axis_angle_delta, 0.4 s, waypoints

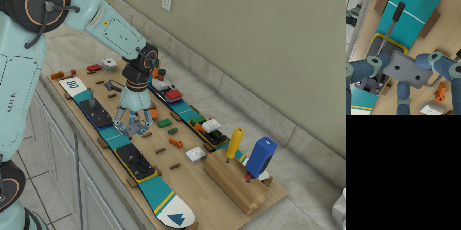R 384 96 104, -3 0 -100, 100 -2 -3, 39, tips 0 -28 146, 23 13 146, -24 14 146. Base. Camera -21 -519 750, 53 58 -62, 80 -59 13

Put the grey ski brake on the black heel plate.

position: -2.7 11.3 -0.7; rotation: 0.49 0.87 -0.06 0.8; gripper: 2.4; thumb: 0.0 0.9 -0.3; index: -1.2 -0.6 -0.5; middle: 1.4 -0.7 -0.5
base: 0.0 0.0 0.0
